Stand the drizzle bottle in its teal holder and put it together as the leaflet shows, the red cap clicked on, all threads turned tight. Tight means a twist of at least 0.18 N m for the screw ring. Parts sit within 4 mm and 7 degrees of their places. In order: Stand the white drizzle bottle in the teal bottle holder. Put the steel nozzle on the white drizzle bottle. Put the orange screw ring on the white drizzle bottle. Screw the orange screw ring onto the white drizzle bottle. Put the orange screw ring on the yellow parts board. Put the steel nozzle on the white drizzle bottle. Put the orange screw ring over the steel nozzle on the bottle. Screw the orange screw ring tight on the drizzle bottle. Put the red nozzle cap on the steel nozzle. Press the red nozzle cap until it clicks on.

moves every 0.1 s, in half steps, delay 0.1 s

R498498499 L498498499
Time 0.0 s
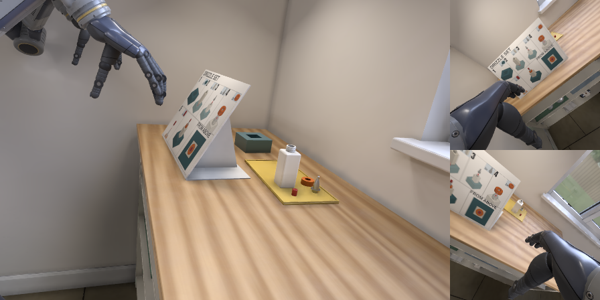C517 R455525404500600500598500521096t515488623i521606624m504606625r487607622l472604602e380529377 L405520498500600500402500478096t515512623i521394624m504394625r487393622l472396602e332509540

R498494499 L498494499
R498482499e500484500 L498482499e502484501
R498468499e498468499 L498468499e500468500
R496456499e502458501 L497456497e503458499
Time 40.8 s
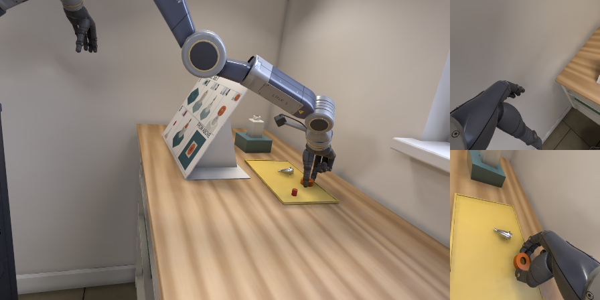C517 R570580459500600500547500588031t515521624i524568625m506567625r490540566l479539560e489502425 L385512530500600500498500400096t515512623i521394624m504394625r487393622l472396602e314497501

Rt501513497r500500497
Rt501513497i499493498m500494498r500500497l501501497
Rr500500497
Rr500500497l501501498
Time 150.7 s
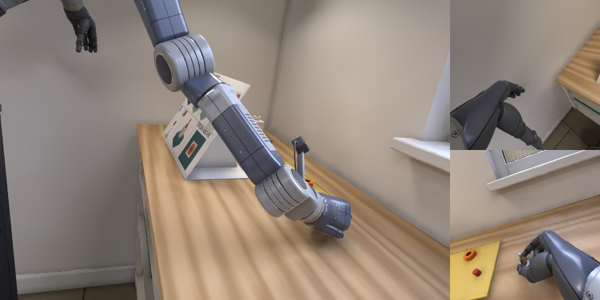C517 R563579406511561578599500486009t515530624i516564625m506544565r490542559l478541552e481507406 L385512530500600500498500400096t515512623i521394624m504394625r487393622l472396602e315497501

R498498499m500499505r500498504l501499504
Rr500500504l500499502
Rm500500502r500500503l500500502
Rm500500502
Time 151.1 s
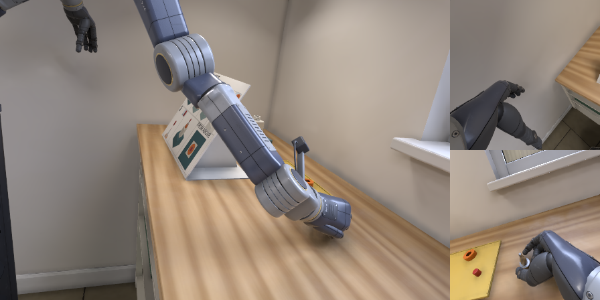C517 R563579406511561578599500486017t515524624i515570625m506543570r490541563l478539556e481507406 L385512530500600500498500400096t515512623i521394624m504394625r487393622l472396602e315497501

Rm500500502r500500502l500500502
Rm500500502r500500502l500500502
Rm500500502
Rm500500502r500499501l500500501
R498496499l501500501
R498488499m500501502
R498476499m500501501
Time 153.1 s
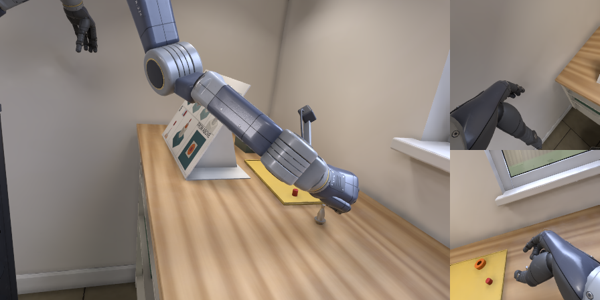C517 R563565406511561578599500486034t515514626i516582627m505544589r490540566l479539559e475511413 L385512530500600500498500400096t515512623i521394624m504394625r487393622l472396602e315497501

Ri506515497m502543515
Rm502525501
Rm502512499
hold
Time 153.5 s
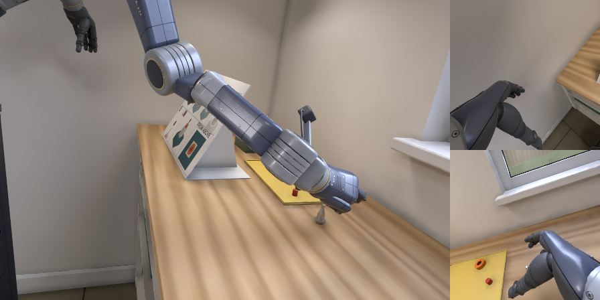C517 R563565406511561578599500486096t515488623i524606624m506600626r490540566l479539559e475511413 L385512530500600500498500400096t515512623i521394624m504394625r487393622l472396602e315497501

Rm500502500
R498498499493504502500t500513501i500492501m500490500
R498498501481510508500t500516501i500488501m500487500
R495498505472514511500t500514500i500486500m500488500
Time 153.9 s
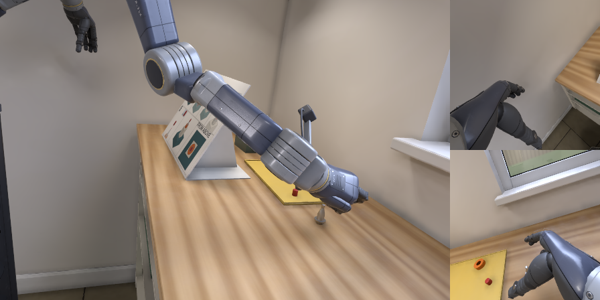C517 R563565406512563577599501484096t515491624i524604625m506603625r490540566l479539559e474511414 L385512530500600500498500400096t515512623i521394624m504394625r487393622l472396602e315497501

R497498505468516512500t500512500i500488500m500488500
R497496503468516512500t500515500i500487500m500488500
R497496503468516512500t500514500i500487500m500488500
R499498504468514510500t500512500i500488500m500488500
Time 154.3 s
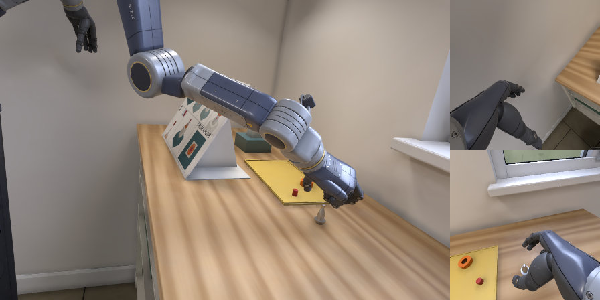C517 R563565406513580559596505472060t515511624i524585625m506586625r490540566l479539559e465515420 L385512530500600500498500400096t515512623i521394624m504394625r487393622l472396602e315497501

R501498504470514511500t500499500i500493500
R501498504470516513500t500502500i500499500m500499500r500500499
R499498504468516512500t500501500i500497500m500497500r499500500
R499500504468516512500t500503500i500496500m500496500
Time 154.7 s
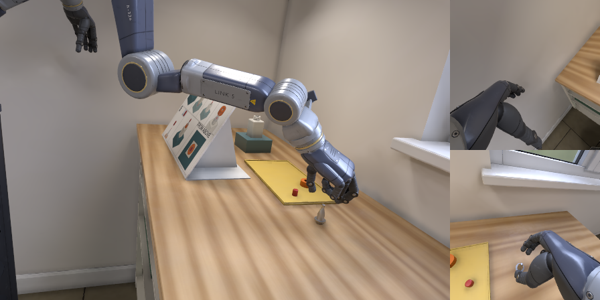C517 R563565406510593536592506460042t515518624i524574625m506575625r490540566l479539559e460516422 L385512530500600500498500400096t515512623i521394624m504394625r487393622l472396602e315497501

R499500504468516512500t500501500i500499500m500499500
R499500504468516512500t501507499i500497499m500497499r500500499l500500499
R501500502468516512500t500501500i500499500m500499500r501500500l500499500
R502502501475512510500t500505500i500497500m500497500r500500499l500500499
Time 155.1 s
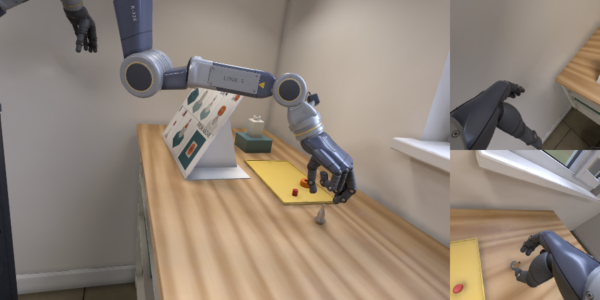C517 R563566407503600509585502447032t515524624i524571625m506572625r490540566l479539559e461515426 L385512530500600500498500400096t515512623i521394624m504394625r487393622l472396602e315497501

R500506500t499500500i500501500m500500501r500501500l500500501
R496506499498502501500t500499500i500501500
R497502497r500500501
hold
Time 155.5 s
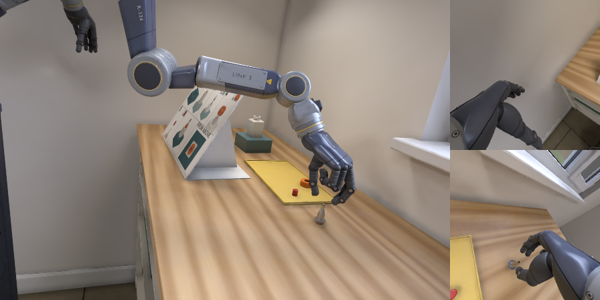C517 R563567407500600500582500443032t515524624i524571625m506571626r490541566l478539559e462515427 L385512530500600500498500400096t515512623i521394624m504394625r487393622l472396602e315497501

hold
hold
R497514497t500501500m500499499
R495532497t500505499i500498500m500496499r500500499l501500499
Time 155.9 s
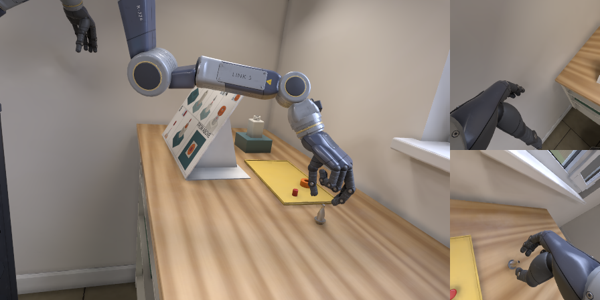C517 R563567407500600500582500443033t515523624i524571625m506571626r490540566l478539560e463515427 L385512530500600500498500400096t515512623i521394624m504394625r487393622l472396602e315497501

R495542497t500503500m500497500l501500500
R499542498i500499500m500499500
R499536498t500506499i500497499m500498499r500500498l500500499
R498526499t500499500i500500501m500499500r500500501l500499500
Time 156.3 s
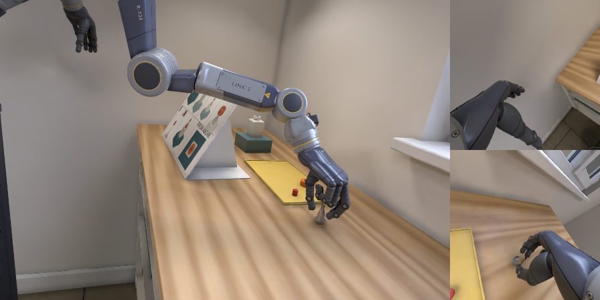C517 R563576406500600500582500443027t515526624i524569625m506568625r490540566l479539559e463515426 L385512530500600500498500400096t515512623i521394624m504394625r487393622l472396602e315497501

R498512499t500504499i500498500m500497499r500500499l500500499
Rt500498501i500501501m500501501r500500501l500500501
Rt500498501i500499500
Rt500501501i500496500m500498501
Rt500504500i500494500m500495500
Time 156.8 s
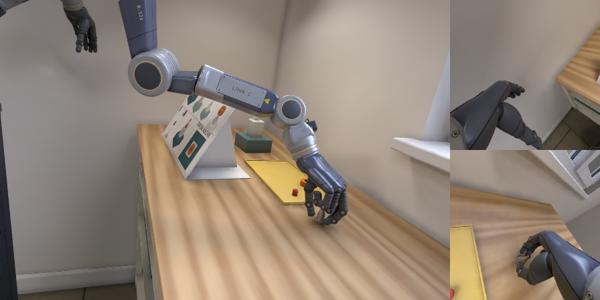C517 R563579406500600500582500443025t515527624i524568626m506567625r490540566l479539560e463514426 L385512530500600500498500400096t515512623i521394624m504394625r487393622l472396602e315497501

Rt500505500i500495500m500495500
Rt500504500i500495500m500495500
Rt500504500i500494500m500495500
Rt500504500i500494500m500495500
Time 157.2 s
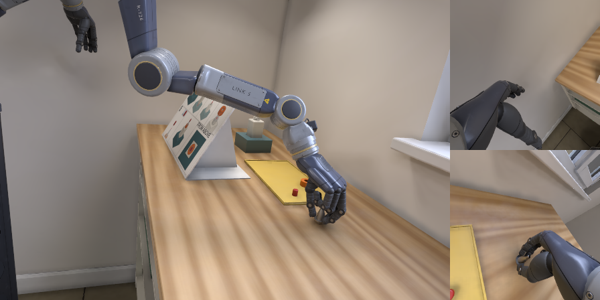C517 R563579406500600500582500443015t515532624i524562626m506562625r490540566l479539560e463514426 L385512530500600500498500400096t515512623i521394624m504394625r487393622l472396602e315497501

Rt500499500i500494500m500499500
Rt500504499i499498499m500498499
Rt501510497i499497498m500496498r500500498l500500498
Rt501512497m500496498r500500497l501500497
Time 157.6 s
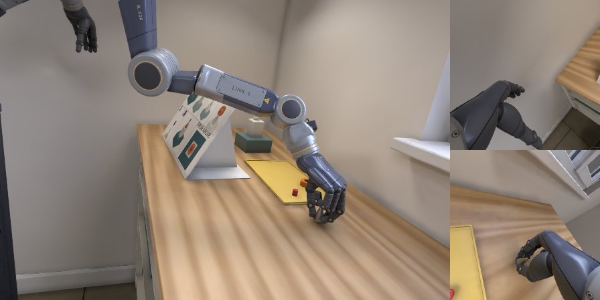C517 R563579406500600500582500443012t515531625i524557626m506559626r490540566l479539560e463514426 L385512530500600500498500400096t515512623i521394624m504394625r487393622l472396602e315497501

Rt501510497i499496499m500495498r500500497
Rr500500497l501501497
Ri499495498m499494497r500500497
Rr500500497l500500498
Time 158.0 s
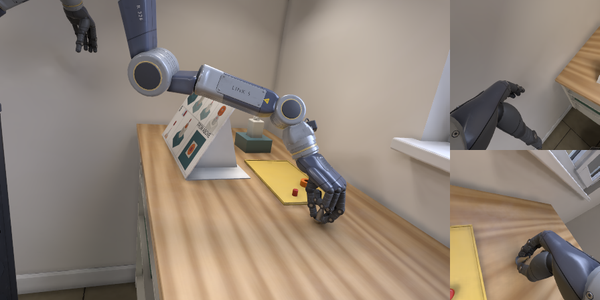C517 R563579406500600500582500443010t515534624i524559626m507560626r490540563l479539556e463514426 L385512530500600500498500400096t515512623i521394624m504394625r487393622l472396602e315497501

Rt501509497r500500497l500500498
Rt501510497l500500498
Rr500501497l500501498
R501500498l500501498
Rt501511497m500494497
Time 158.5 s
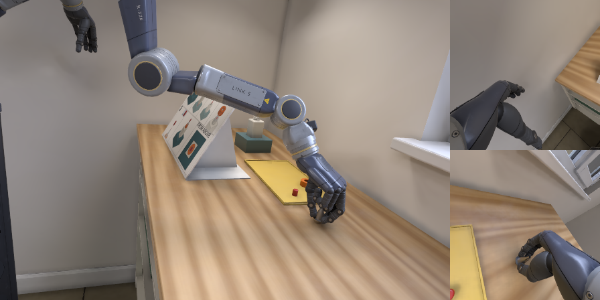C517 R563579406500600500582500443010t515533624i524558625m506559626r490540558l479540553e463514426 L385512530500600500498500400096t515512623i521394624m504394625r487393622l472396602e315497501

R499500498i499495498r500501499l500501499
hold
Rm500493497r499502499
hold
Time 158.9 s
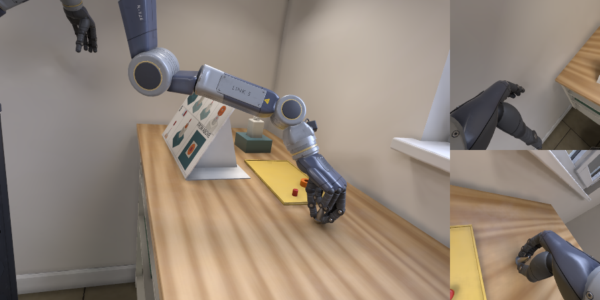C517 R563579406500600500582500443010t515533624i524558625m506559625r490541557l478541551e463514426 L385512530500600500498500400096t515512623i521394624m504394625r487393622l472396602e315497501

R499488498t501512496i499494498
R499464498
R500440500
R498422499500498500500
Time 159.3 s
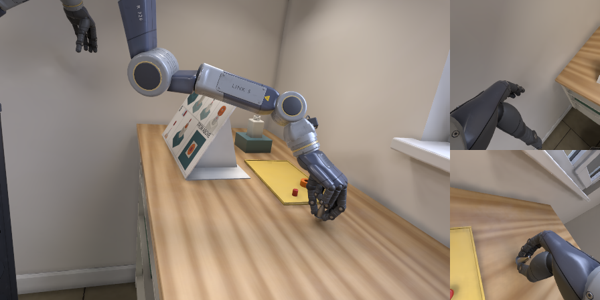C517 R563576406500600500582500443010t515534624i524558625m506560626r490543556l478542551e463515426 L385512530500600500498500400096t515512623i521394624m504394625r487393622l472396602e315497501

R498410499500496500500
R498400499500496500500
R497398512500494500500
R492404531500492500500
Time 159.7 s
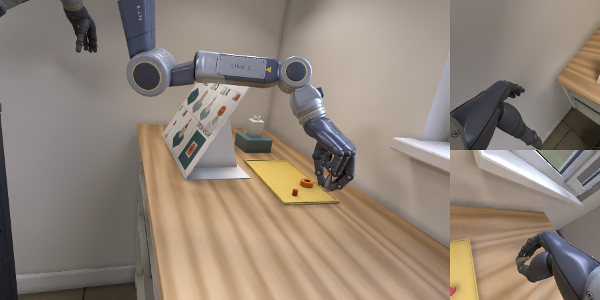C517 R563556406500600500584500445010t515534624i524558625m506560626r490543556l478542551e462515427 L385512530500600500498500400096t515512623i521394624m504394625r487393622l472396602e315497501

R488424555500490500500
R483454580500490500500
R479478596501492502500
R476492601501492502500
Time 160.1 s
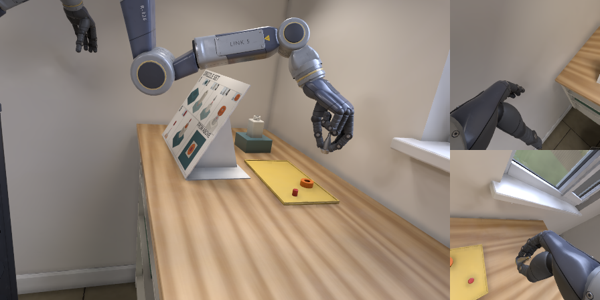C517 R560540421501600500588499452010t515534624i524558625m506560626r490543556l478542551e462514430 L385512530500600500498500400096t515512623i521394624m504394625r487393622l472396602e315497501

R478498602500490500500
R478500602500490500500
R478500602502492501500
R478500602500492500500
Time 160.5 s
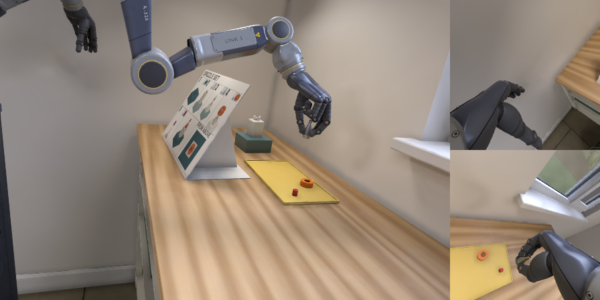C517 R556539441500600500590500457010t515534624i524558625m506560626r490543556l478542551e460514432 L385512530500600500498500400096t515512623i521394624m504394625r487393622l472396602e315497501

R478498602500490500500
R478498602502490501500
R478498602502490501500
R479498602500492500500
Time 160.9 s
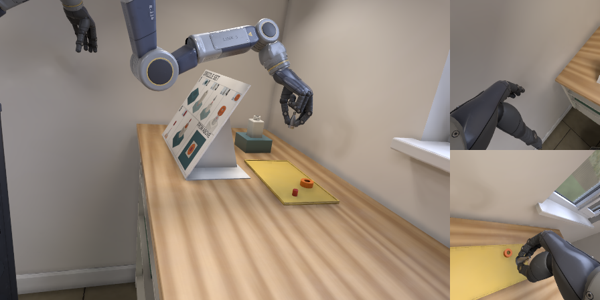C517 R551539465500600500593500464010t515534624i524558625m506560626r490543556l478542551e461513437 L385512530500600500498500400096t515512623i521394624m504394625r487393622l472396602e315497501

R478498602500492500500
R478500602502490501500
R478500600502490501500
R478498602500490500500
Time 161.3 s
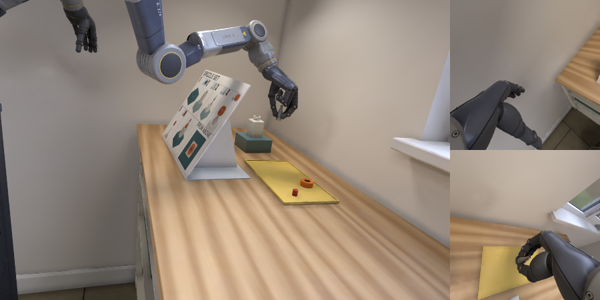C517 R546539488500600500595500470010t515534624i524558625m506560626r490543556l478542551e463509445 L385512530500600500498500400096t515512623i521394624m504394625r487393622l472396602e315497501

R478496602500492500500
R478498600500492500500
R479498598502492501500m500492496
R480498594502492501500
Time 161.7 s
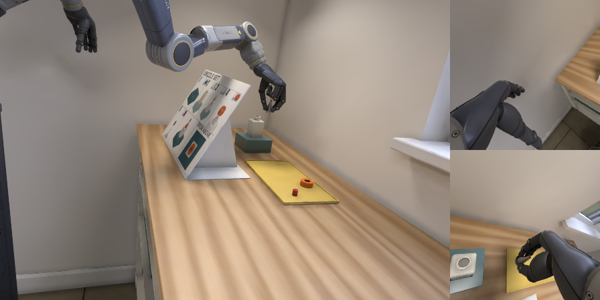C517 R542539511500600499597500476010t515534624i524558625m506560626r490543556l478542551e466502456 L385512530500600500498500400096t515512623i521394624m504394625r487393622l472396602e315497501

R482500584502492499500
R484504570
R486510552500498500500
R491514533
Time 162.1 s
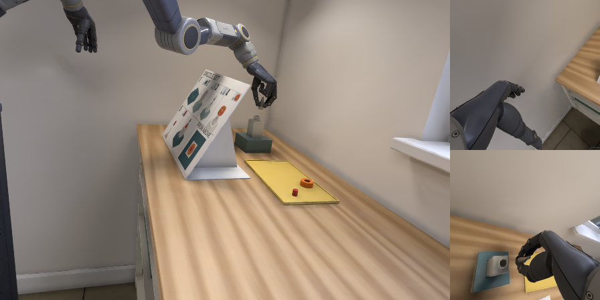C517 R538540530500600500598500481010t515534624i524558625m507560626r490543556l478542551e469491467 L385512530500600500498500400096t515512623i521394624m504394625r487393622l472396602e315497501

R496516515
R499516504
R501512498
R501506496
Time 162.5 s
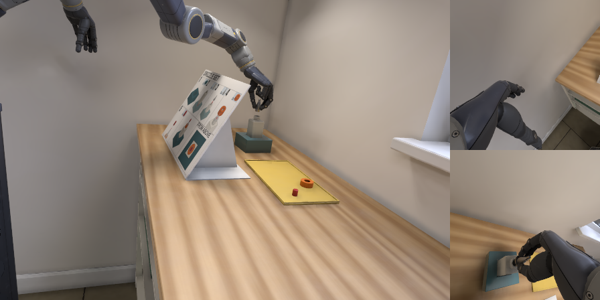C517 R537544536500600499598500482010t515534624i524558625m507560626r490543556l478542551e471486472 L385512530500600500498500400096t515512623i521394624m504394625r487393622l472396602e315497501

R499502496
hold
hold
hold
hold
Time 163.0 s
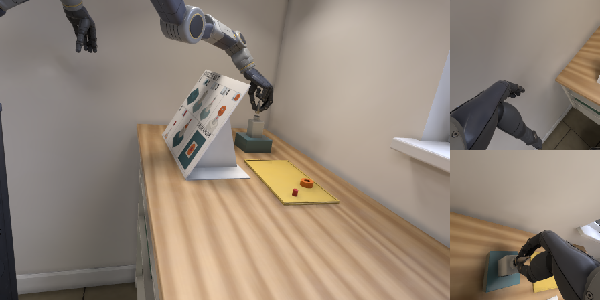C517 R537545536500600500598500482010t515534624i524558625m507560626r490543556l478542551e471486472 L385512530500600500498500400096t515512623i521394624m504394625r487393622l472396602e315497501

hold
R499498496
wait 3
R497502497495500495500
R495508497488500491500
R497508497490500491500
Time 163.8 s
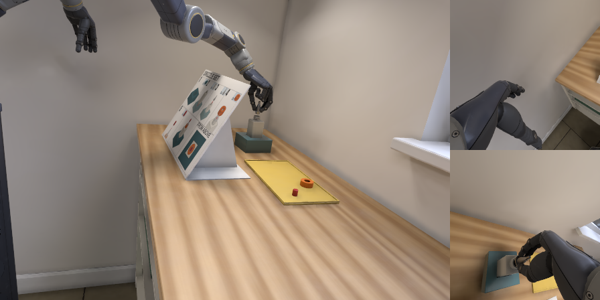C517 R537546535503600497598497482010t515534624i524558625m507560626r490543556l478542551e471485472 L385512530500600500498500400096t515512623i521394624m504394625r487393622l472396602e315497501

R499506498
R497508495
R499506496t502512497i499495499m499491496
R499508496
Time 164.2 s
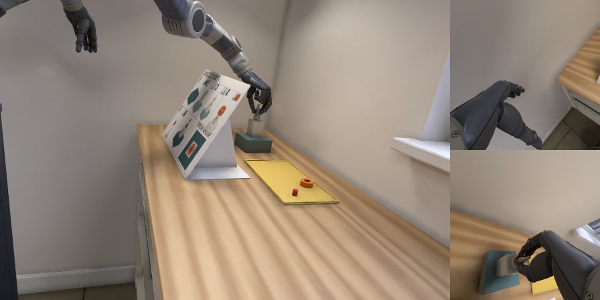C517 R537548535505600494598493482010t515534624i524558625m506560626r490543556l478542551e471482474 L385512530500600500498500400096t515512623i521394624m504394625r487393622l472396602e315497501

R499506496
R499506496t501511496i498491497m500498499
R499508496
hold
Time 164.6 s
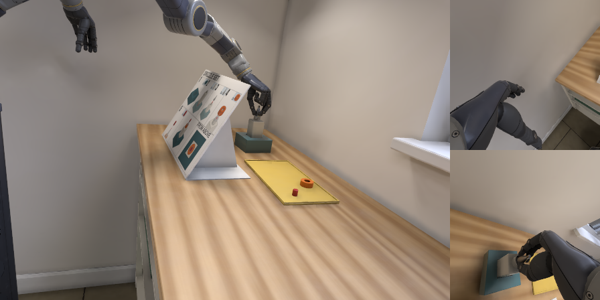C517 R537549535506600494598493482007t515535624i524559626m506555624r490543556l478542551e472481474 L385512530500600500498500400096t515512623i521394624m504394625r487393622l472396602e315497501

R499498496
R499498496
hold
hold
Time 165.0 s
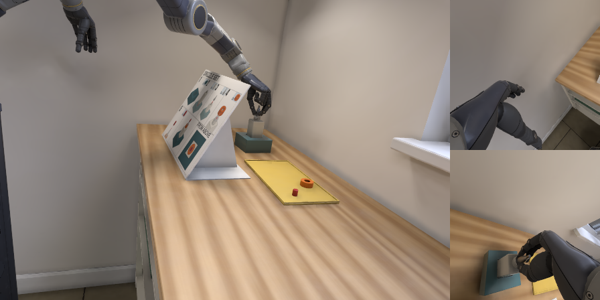C517 R537549535506600494598493482007t515535624i524559626m506555624r490543556l478542551e472480475 L385512530500600500498500400096t515512623i521394624m504394625r487393622l472396602e315497501

hold
hold
Rt501508498i499493498m500499500
Rt500502500i500498500
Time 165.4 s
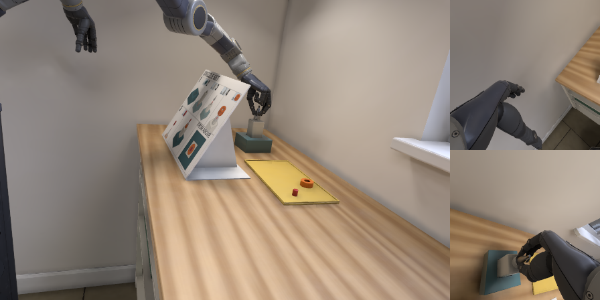C517 R537549535505600494598493482007t515535624i524559626m506555624r490543556l478542551e472481475 L385512530500600500498500400096t515512623i521394624m504394625r487393622l472396602e315497501

Rt500499500i500501500m500501500
Rt500498500i500503500m500502500
Rt500497500i500504500m500504500
R497498495t500496500i500505500m500506500
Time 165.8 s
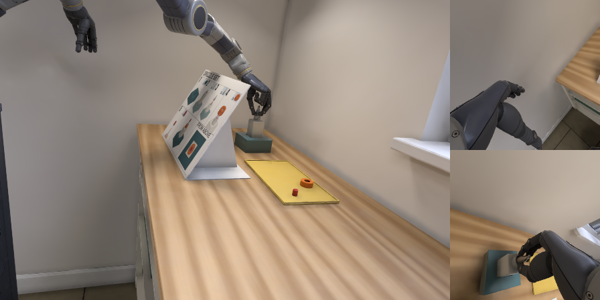C517 R537549535505600494598493482011t515533624i524561626m506557624r490543556l478542551e472481475 L385512530500600500498500400096t515512623i521394624m504394625r487393622l472396602e315497501

Rt500493500i499506500m500509501r500498503l500500503
Rr500498506l500499504
Rt500498500i500502499l501497504
Rr500500502l501498504
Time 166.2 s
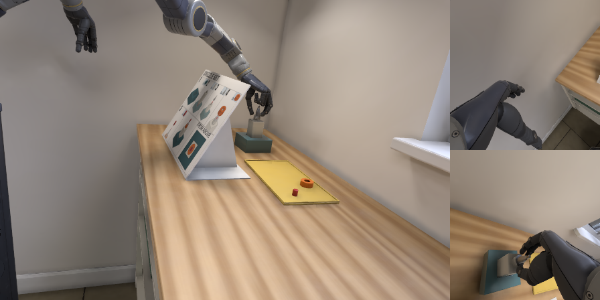C517 R537549535505600494598494482025t515526624i524567626m506566625r490540561l478540555e472481474 L385512530500600500498500400096t515512623i521394624m504394625r487393622l472396602e315497501

R499494496t500497500i500503499m500504500r500500502l501499504
R499484496i500503500r500500502
R499472496r500500502
R499454496r500500502
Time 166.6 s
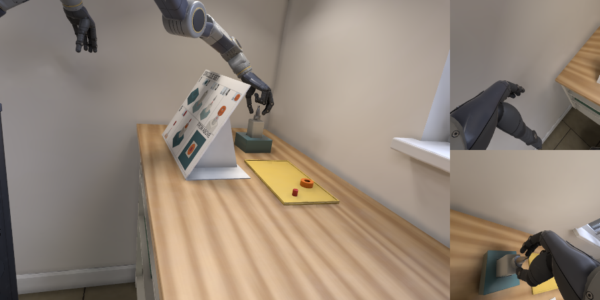C517 R537546535505600494598493482031t514524624i524570625m506570625r490540564l479539559e471483473 L385512530500600500498500400096t515512623i521394624m504394625r487393622l472396602e315497501

R500446492t501494500i500506500m500506500r500500502l500500501
R507460475500496500500t501490500i500510500m500511500r500500502
R516478455499492502500
R525490434499484502500m500505500
